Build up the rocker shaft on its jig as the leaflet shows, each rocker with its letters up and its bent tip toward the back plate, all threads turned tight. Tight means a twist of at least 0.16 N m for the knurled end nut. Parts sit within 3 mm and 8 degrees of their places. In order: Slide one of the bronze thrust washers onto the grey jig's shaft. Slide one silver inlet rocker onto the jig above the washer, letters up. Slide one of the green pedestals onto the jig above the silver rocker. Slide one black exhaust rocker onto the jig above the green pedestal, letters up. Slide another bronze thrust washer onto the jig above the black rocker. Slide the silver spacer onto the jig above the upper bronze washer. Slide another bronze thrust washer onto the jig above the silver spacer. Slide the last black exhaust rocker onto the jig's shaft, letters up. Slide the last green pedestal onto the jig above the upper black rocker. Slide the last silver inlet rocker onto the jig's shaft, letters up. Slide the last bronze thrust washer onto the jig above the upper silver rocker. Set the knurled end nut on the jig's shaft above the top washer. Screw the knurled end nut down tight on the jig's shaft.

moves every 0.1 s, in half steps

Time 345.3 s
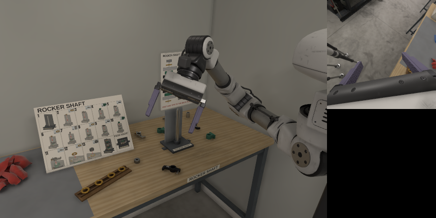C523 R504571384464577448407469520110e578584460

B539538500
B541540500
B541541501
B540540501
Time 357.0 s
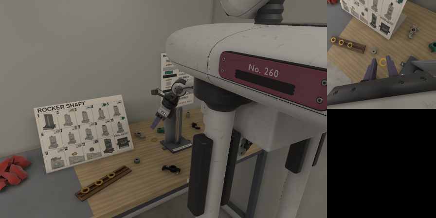C523 R491624491450585514525499597026e601554454

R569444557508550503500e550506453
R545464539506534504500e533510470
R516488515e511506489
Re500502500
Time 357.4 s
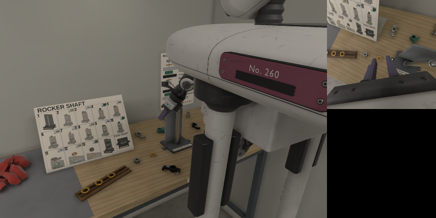C523 R498618498452584527544496590026e609555447

hold
hold
R500504500498502501522
R496520500492508495500
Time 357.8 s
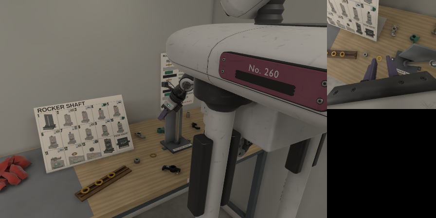C523 R498618498452584527544497590026e609555447

R489542498485514489500
R481568495476522481500e448508554
R478588493470530477500e433532571
R476598492468536474500e417532575
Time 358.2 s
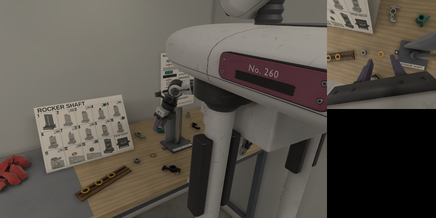C523 R494634497470594517561505579048e598557458

R476598492470538471500
R477594490473538470500
R479586491478534470500
R483566496484526476500
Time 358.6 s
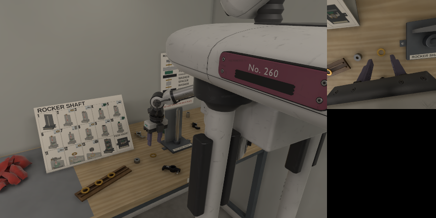C523 R490654495494600503580503559048e577563471

R488544496490518485500
R495520498495510491500
R499506498
R500500500
hold
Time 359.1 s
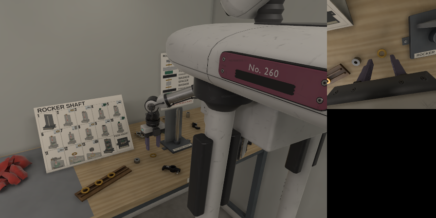C523 R489658494500600500584500554048e570565474

R500502500
R500516500
R502534499
R503542501
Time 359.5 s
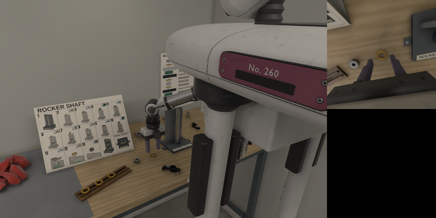C523 R489663494500600500584500554048e570567475

R503538501
R500532500
R500526500
R500516500
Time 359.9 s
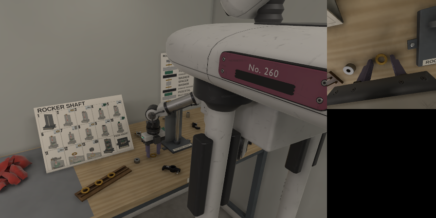C523 R489669494500600500584500554048e569572476

R500508500
hold
R500502500500500500478
hold
hold
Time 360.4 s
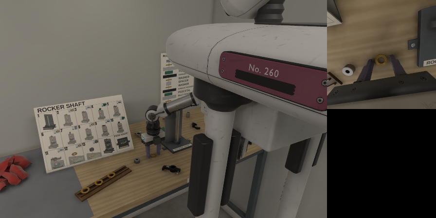C523 R489670494500600500584500554042e569572476

hold
hold
hold
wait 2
R500476500
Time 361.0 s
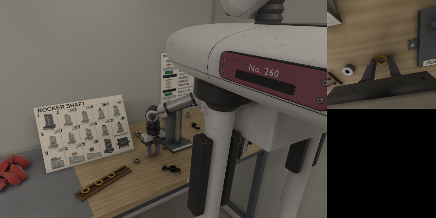C523 R489670494500600500584500554032e569572476

R503448501
R510424505
R517410511
R529396519
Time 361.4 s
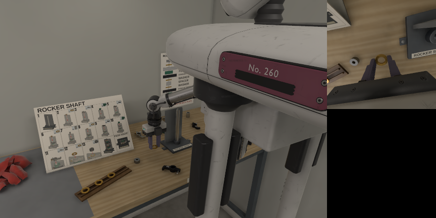C523 R491655496500600500584500554032e573563473

R542386525
R547380527e547456467
R547378529500500500500e549480471
R552384536e546490474
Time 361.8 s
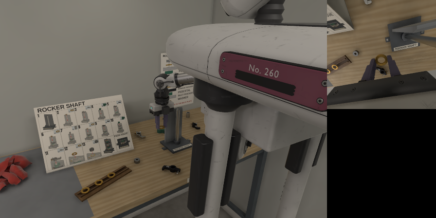C523 R500629501500600500584500554032e583554466

R561394541e541500478
R577420550e542500475
R588450556
R577478550
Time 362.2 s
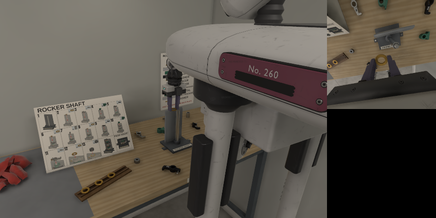C523 R516612512500600500584500554032e591554461

R554496535
R529504519
hold
hold
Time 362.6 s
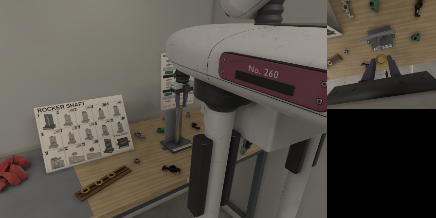C523 R524611517500600500584500554032e594554460

hold
R487504518
R479508534
R483520528
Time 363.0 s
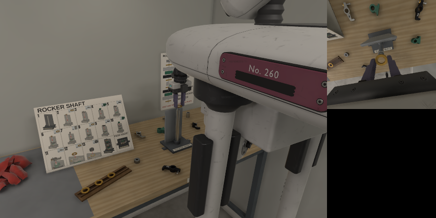C523 R521612521500600500584500554032e591555462

R492530514
R498526505
R498520501502500499508
R500518500503500501500
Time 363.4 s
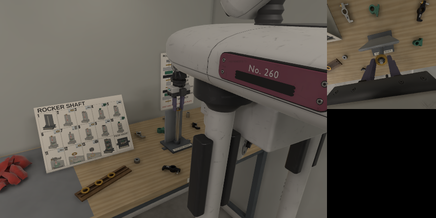C523 R520618522500600501584499554032e590558464

R500518500506500504500
R500516500517500511500
R500512500528500517500
R503508501531500520500
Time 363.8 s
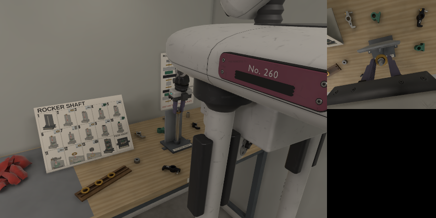C523 R520621522491598515584499554032e596560460

R503508501532500522500
R502510499532500522500
R502512499531502520500
R504512499531502518500
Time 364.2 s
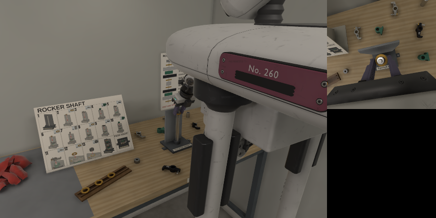C523 R520623522475589539585500553033e609565451

R504512499531500518500
R504514499531500520500
R504516499529500519500e542564458
R504536499520500512500
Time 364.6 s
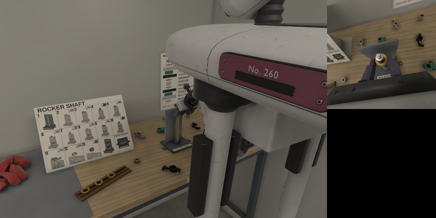C523 R520625522463573557584500554033e618575442

R504558500511500506500
R504576500
R504584500
R504586500499502498500e496554500
